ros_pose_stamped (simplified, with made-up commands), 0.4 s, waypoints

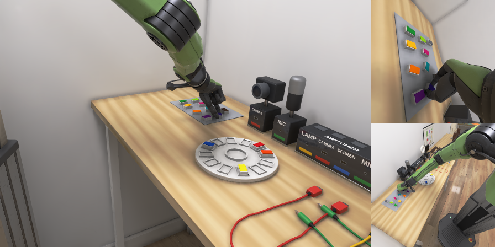R 337 -597 869, -12 -44 -89, 93 -36 5, 7, tips 15 30 125, 16 61 125, 7 43 67, -10 42 59. Base. Camera -601 -437 1245, 91 -5 -41, -4 -100 3
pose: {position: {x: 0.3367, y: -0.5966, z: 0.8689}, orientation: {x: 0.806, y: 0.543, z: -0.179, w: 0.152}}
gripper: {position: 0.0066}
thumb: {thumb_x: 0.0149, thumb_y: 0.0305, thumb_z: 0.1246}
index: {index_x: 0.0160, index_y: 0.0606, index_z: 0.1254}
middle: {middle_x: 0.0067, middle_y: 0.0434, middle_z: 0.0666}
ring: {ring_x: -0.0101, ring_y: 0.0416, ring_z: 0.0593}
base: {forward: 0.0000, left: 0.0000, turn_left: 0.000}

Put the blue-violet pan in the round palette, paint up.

pose: {position: {x: 0.3370, y: -0.5978, z: 0.8718}, orientation: {x: 0.807, y: 0.540, z: -0.181, w: 0.158}}
gripper: {position: 0.0000}
thumb: {thumb_x: 0.0158, thumb_y: 0.0368, thumb_z: 0.1225}
index: {index_x: 0.0167, index_y: 0.0554, index_z: 0.1240}
middle: {middle_x: 0.0066, middle_y: 0.0434, middle_z: 0.0670}
ring: {ring_x: -0.0101, ring_y: 0.0411, ring_z: 0.0597}
base: {forward: -0.0001, left: 0.0000, turn_left: -0.001}
